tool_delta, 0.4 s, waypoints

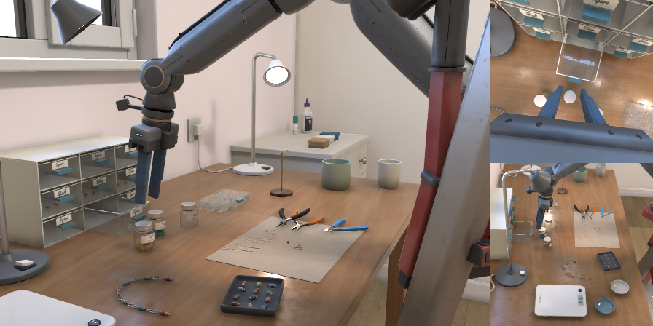R -222 292 1082, -17 98 6, 37 0 93, 45. Camera 385, 0 20 98, 100 0 0

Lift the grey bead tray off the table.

R439466459509508458531
